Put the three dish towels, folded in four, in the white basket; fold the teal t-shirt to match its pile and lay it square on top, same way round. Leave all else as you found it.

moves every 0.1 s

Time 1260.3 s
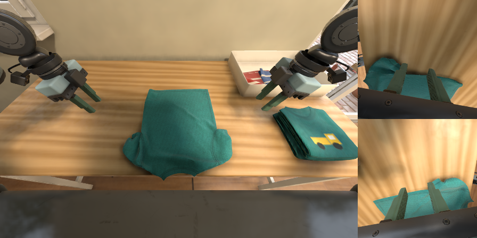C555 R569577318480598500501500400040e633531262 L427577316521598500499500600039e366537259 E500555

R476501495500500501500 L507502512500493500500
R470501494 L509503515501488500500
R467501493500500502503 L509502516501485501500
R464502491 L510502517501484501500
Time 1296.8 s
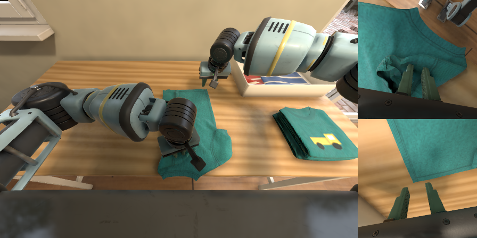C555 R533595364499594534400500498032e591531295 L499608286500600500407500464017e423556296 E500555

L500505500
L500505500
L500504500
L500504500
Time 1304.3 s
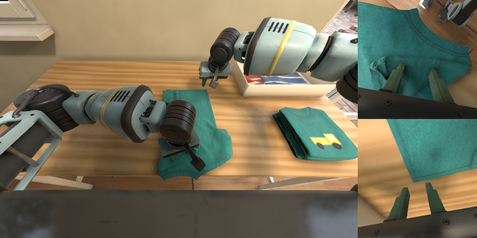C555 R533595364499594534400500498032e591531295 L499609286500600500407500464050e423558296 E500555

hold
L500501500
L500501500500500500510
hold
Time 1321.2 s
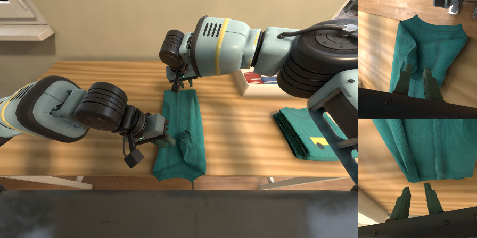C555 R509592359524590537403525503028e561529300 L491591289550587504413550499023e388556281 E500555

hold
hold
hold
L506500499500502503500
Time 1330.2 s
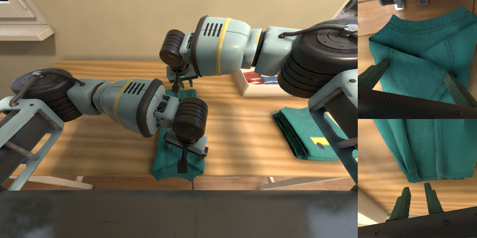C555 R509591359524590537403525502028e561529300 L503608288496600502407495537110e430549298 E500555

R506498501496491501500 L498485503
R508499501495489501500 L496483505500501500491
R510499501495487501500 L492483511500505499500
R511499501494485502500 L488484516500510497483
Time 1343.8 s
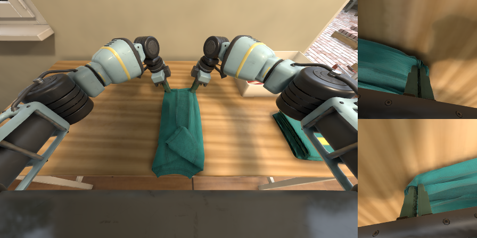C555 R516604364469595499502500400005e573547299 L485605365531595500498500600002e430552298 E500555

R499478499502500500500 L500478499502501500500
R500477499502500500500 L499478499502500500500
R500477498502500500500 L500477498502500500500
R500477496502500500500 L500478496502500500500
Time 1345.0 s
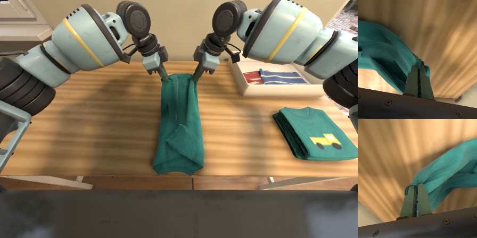C555 R515579353470594512501513401005e589534296 L485579354530594513499487599002e413542295 E500555

R499490481504500501500 L499491481503500500500
R499492481504500501500 L499492481504500500500e483495494
R500493482503500500500 L499493482504500500500
R500494484502499500500 L499494484
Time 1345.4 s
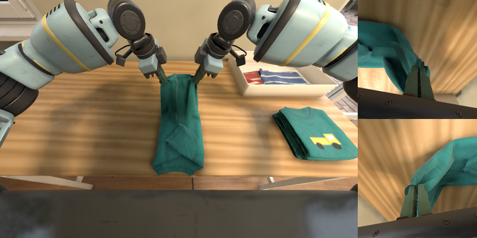C555 R515575345469593518501519402005e596532293 L484575345530594519498481598002e406540293 E500555

R499495487501499500500 L500495487501500500500
R500498492501500500500 L500497492
hold
R500500500
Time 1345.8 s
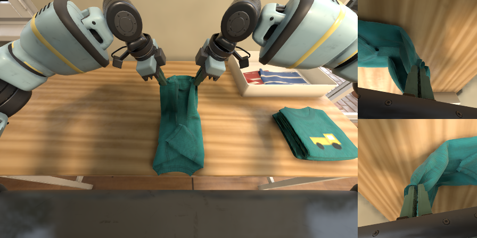C555 R515573341469593519501521402005e598531292 L484573342530593519498480598002e404540292 E500555

hold
hold
L500500500501500500500
R500500501 L500500501
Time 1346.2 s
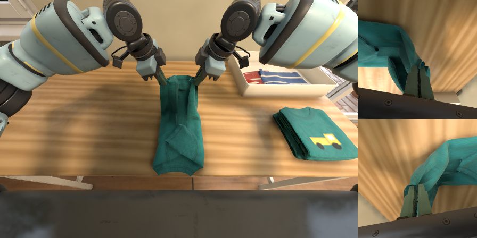C555 R515573341469593519502521402005e598531292 L484573342530593520498480598002e404540292 E500555

R500500505499500500500 L500501505
R499500510 L500500510499501500500
R499501515498500500500 L500500516
R500501519498500500500e488497505 L500500520499500500500
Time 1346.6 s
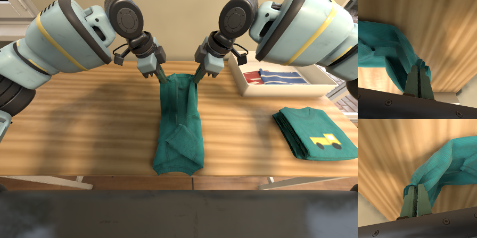C555 R515573345469593517502519402005e595532293 L484573346530593518499481598002e406540293 E500555

R499500522498500500500 L500500522498500500500
R499499522498500500500 L500499522498500500500
R499500522498500500500 L499499522
R500501521498500500500 L499499521499500500500
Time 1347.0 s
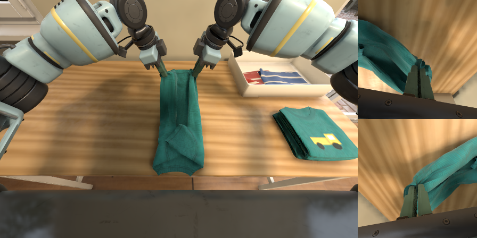C555 R514573354469594514502515401005e588531296 L484573355530594516499484599002e413539295 E500555

R500501517 L500499517
R500500512499501500500 L500500512499500500500
R500499506 L500500507
hold
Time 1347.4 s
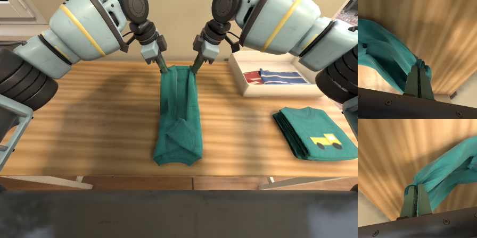C555 R514573360469594512501513401005e583532297 L484573361531594514499486599002e418539297 E500555

hold
hold
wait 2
B499500500
B490500500
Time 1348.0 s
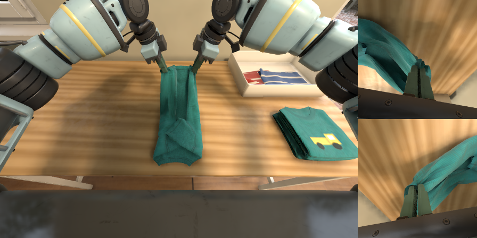C555 R514573360469594512501513401005e583532297 L484573361531594514499486599002e418539296 E500555

B476500500
B461500500
R499497495 L500496495 B455500500
B457500500
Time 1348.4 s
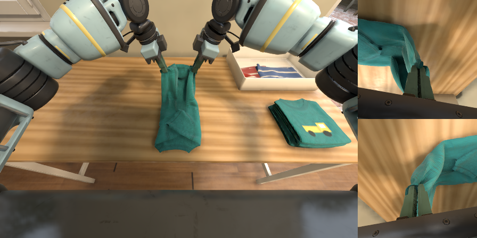C555 R514573360469594512501514401005e583532298 L484573361531594514499486599002e418539297 E500555

B469500500
B486500500
hold
hold
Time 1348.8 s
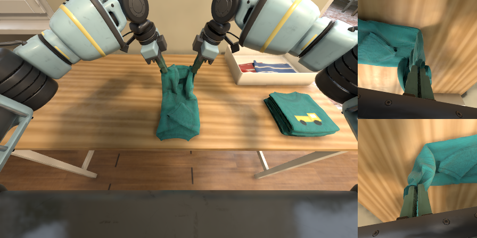C555 R514573360469594513501514401005e583532298 L484573361531594514499485599002e417539297 E500555

hold
hold
hold
hold
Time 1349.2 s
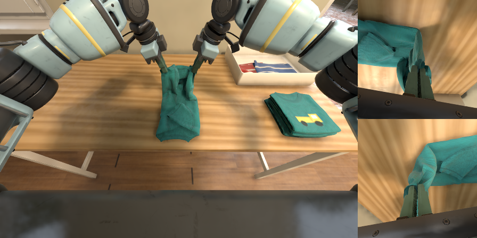C555 R514573360469594513501514401005e583532298 L484573361531594514499485599002e418539297 E500555

hold
hold
hold
R500500494501500500500 L500500494501500500500
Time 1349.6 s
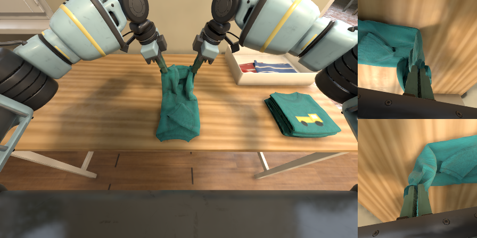C555 R514573360469594512501514401005e583532298 L484573361531594514499486599002e418539297 E500555

R500500488503500500500 L499500488503500500500
R500499484505500500500 L499499483505500500500
R499498482506500500500 L499498481505500499500
R499499480506500500500 L499500480505500499500
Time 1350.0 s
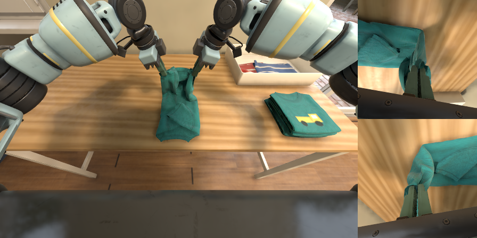C555 R514573355469593518501519402005e590532295 L483573355530593519499480598002e410540294 E500555

R499500479506500500500 L499501479506500500500
R499502479506500500500 L498503479506500500500
R499504479506500500500e515497493 L498505479506500500500
R499507479506499500500 L499507479505500500500
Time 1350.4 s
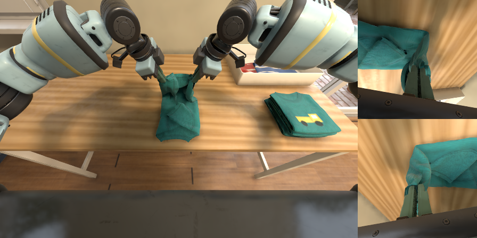C555 R514574344469591528501530404005e598531292 L483574345531591529499470595002e402542291 E500555

R499508480505499500500 L499507479505500500500e486502493
R499510481505500500500 L499509480506500500500e486502493
R499511481505500500500 L499510481506500500500
R499512481505500500500 L499512482505500500500
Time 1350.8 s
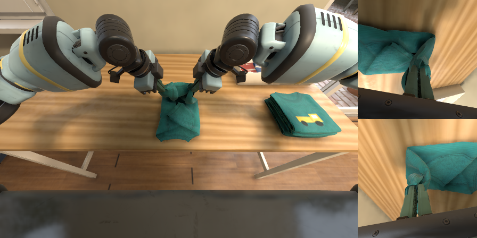C555 R513578335469588535502537407005e603532290 L483577336530588536499462593002e396544288 E500555

R499512483505500500500 L499512483505500500500
R499514483505500500500 L500514483505500500500
R500515484505500500500 L499515484505500500500
R500516484505500500500 L499515484505501500500
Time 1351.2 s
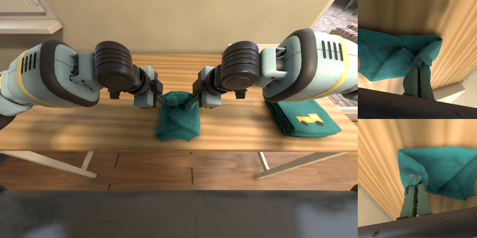C555 R513584328469585542501545411005e605535289 L482583329530585543499455589002e392548285 E500555

R499516485505500500500 L500516485505501500500
R499517486505500500500e502508499 L500517485505500499500
R500517487505500500500e502508499 L500516486505500499500
R500517488505500500500 L499516488505500500500
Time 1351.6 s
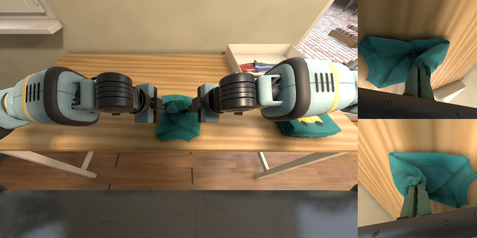C555 R513591322468581549501552415005e606540288 L482591322531581549499448586002e390553283 E500555

R500517488505500500500 L499516489505500500500
R500514491504500500500 L500514491505500500500
R500512493503500500500 L500512493
R500507496 L500507496501500500500
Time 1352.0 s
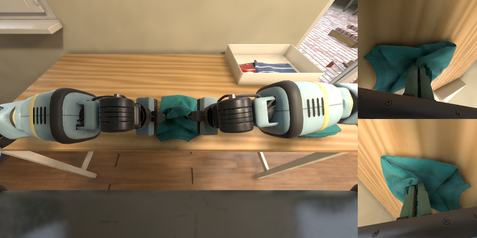C555 R513597318468578554501557418005e607545288 L482597318530578554499443582002e389558281 E500555

hold
hold
R500500500 L500500500
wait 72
R500503498501500500500 L500502499502500500500
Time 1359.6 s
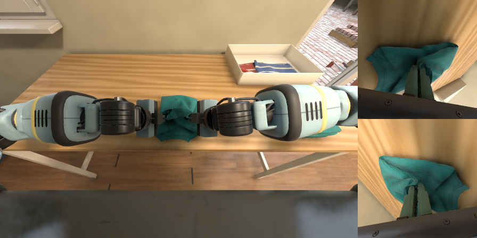C555 R513598317468578554501557418005e607545288 L482598318531578554499443582002e389558281 E500555

R500505496503500500500 L500505497504499500500
R500507496505500500500 L499508496506499500500e499505498
R501509496506500500500 L499508495507500500500
R501509496507500500500 L498508496507500500500
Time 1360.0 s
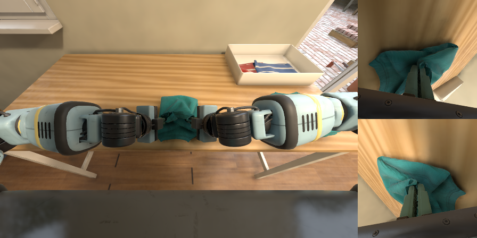C555 R513601316468574559501562422005e606549288 L482601316530574561499437577002e389561280 E500555

R501508496507500500500 L499508496506500500500
R500507496506500500500 L499507496505500500500
R500506496504500500500 L499506497504500500500
R500504498 L499504498
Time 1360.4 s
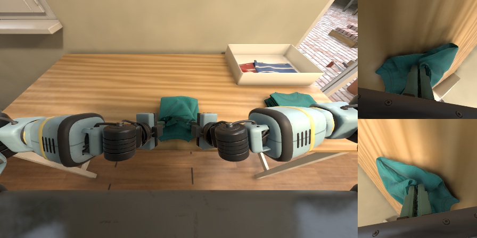C555 R513604314468569565501569428005e606554287 L481604315530569566499431572002e388564279 E500555

L500502499501500500500
hold
hold
hold
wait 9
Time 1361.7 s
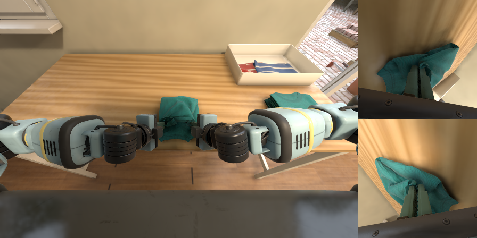C555 R513605314468569565501569428005e606554287 L481604315530568567499430572002e388565278 E500555

R500498499500500500517 L500497499500500500520
R500496498501500499519 L499495499500500500522
R500496498 L499496498
R500498497500500500500 L500498497
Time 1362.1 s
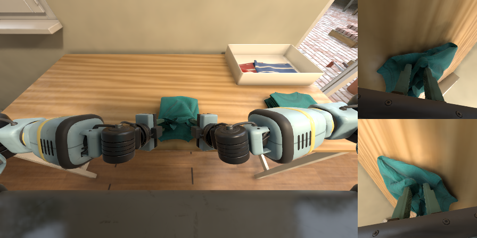C555 R513603313469568566502570428024e606554287 L481603314530568567499430572024e388564278 E500555

R500498493499500500500e501496501 L500498494499500500500
R501498489497500500500e500494501 L500497490497500500500
R500495486494500500500 L499495486494500500500
R501491486490500500497 L499492485490500500497
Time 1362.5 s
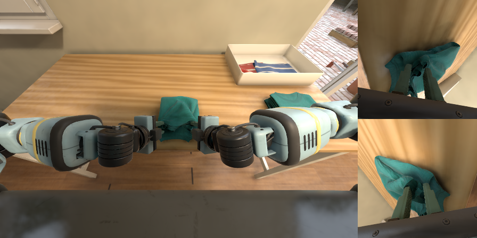C555 R514602309469571563501566425024e606552288 L481602310530571563499434575024e388564279 E500555

R501486488487500500500 L499487488487500501500
R502482491485500500500 L498482491485500501497
R502479496484500500500 L498480496484500500500
R502479500484500500500 L498480500485500500500
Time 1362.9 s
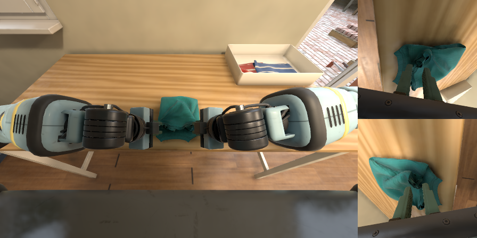C555 R514596305469582548501551414021e608543287 L481595306530582549499449586021e388556281 E500555

R500486501490500500500 L499487501490500500500
hold
L500500500
hold
R500500501 L500500501
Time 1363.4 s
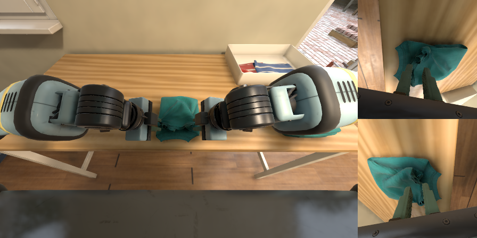C555 R515591305469587539501541409021e608540287 L480591306530587539499459591021e388553281 E500555

R499499506497499500500 L501499506497501500500
R498499513494498500497 L502499513494501501500
R498499518491498499500 L503500518491502502500
R498499520488497499500e493494504 L504500520488503501497
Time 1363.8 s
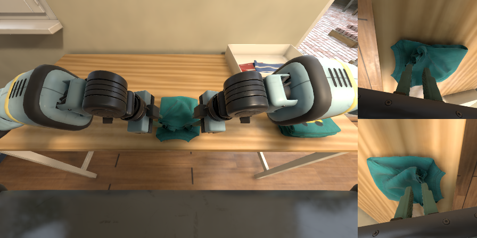C555 R514591309469589532503535406018e607539288 L481591310530589533500465594021e389552283 E500555

R497500521487497500500e492495505 L505500521487503501500
R497502521487497500500 L505501521488504501500
R497504521488495500500 L505504521488505500500
R496506520489494501500 L505506521489505499500e514500508
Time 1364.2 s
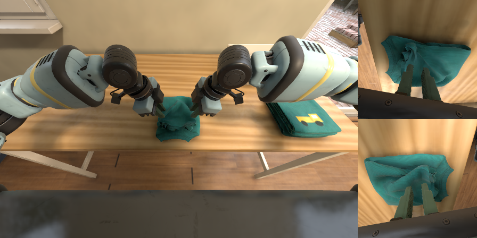C555 R512591319468594510510514401018e603539290 L483591320531594511507486599018e395551287 E500555

R496509519489495501500 L504508519490505499500
R497510518490495501500 L504509518490505499500
R498511515491495500500 L504511515491504500500
R498511512493496500500 L504512512493503500500
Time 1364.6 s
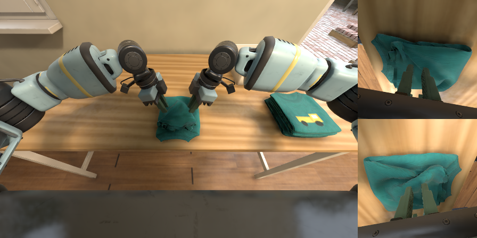C555 R511595326467594494517500401018e596543294 L485594327533594496513500599018e402553290 E500555

R498512508496498500500 L503513508496502500500
R498513505 L502513505
R498513502 L502513502
R498513500501501500497 L502512501500500500500
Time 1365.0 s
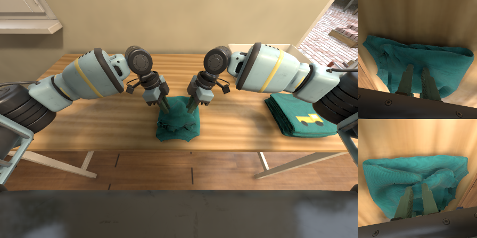C555 R510601329467594488520494402018e593546295 L486600330533594490516505599018e406555291 E500555

R499512500 L501511500500500500497
R500509500500500500500 L500509500500500500508
R500505500 L500505500
R499502500
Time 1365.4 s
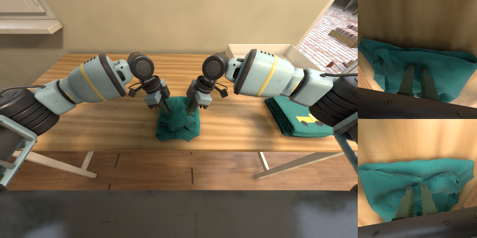C555 R510605329467594489519495402015e592549295 L486604330533594490516505599015e406557291 E500555

hold
hold
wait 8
R500501500 L500501500
R500502500 L500503500
